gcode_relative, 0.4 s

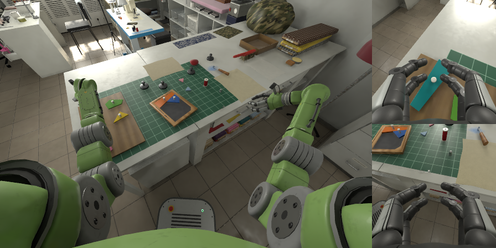R 645 -353 121, 46 55 -69, 77 -64 0, 27, tips 18 -22 146, 18 22 147, -18 22 147, -18 -22 146. L 663 652 92, 36 64 -68, 87 -49 1, 27, tips 18 21 146, 18 -21 147, -18 -22 146, -18 21 146. Base. Camera 106 3 666, 57 3 -82, 5 -100 0

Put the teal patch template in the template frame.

T1 G91 G1 X0.1 Y0.3 Z0.0
T2 G91 G1 X1.1 Y-0.1 Z-38.8 A0.4 B0.2 C-0.4 S26.2
